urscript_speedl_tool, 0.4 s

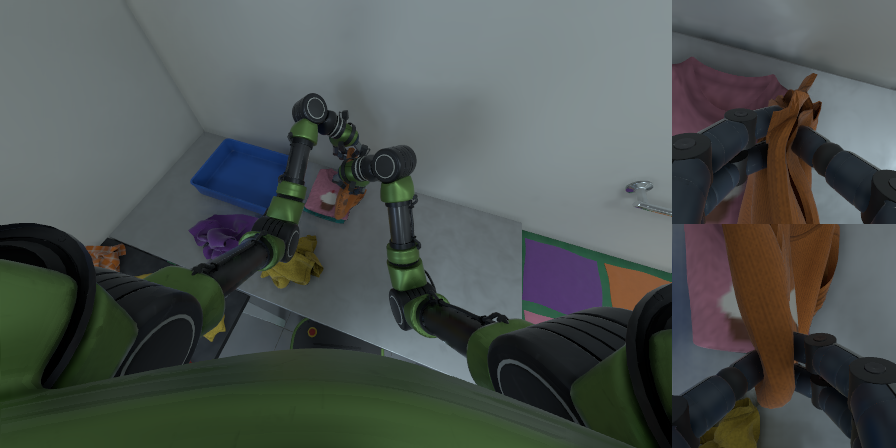R 42 587 438, -7 95 32, 97 15 -21, 4, tips 0 -17 145, 12 3 147, -12 6 147. L 49 599 585, 23 94 25, 96 -17 -22, 3, tips 0 12 145, 12 -7 147, -12 -10 145. Base. Head 5 62. Camera 784, 0 88 47, 100 0 0

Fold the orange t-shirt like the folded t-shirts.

speedl(in_tool([0.001, 0.008, -0.004, 0.01, 0.00, -0.02]), a=5) # right
rq_move(255) # right
set_thumb([0.000, 0.000, 0.000]) # right
set_index([0.000, 0.000, 0.000]) # right
set_middle([0.000, 0.000, 0.000]) # right
speedl(in_tool([-0.001, 0.007, 0.000, 0.00, 0.00, 0.00]), a=5) # left
rq_move(255) # left
set_thumb([0.000, 0.000, 0.000]) # left
set_index([0.000, 0.000, 0.000]) # left
set_middle([0.000, 0.000, 0.000]) # left
set_base([0.000, 0.000, 0.000])
set_head([0.00, 0.00])
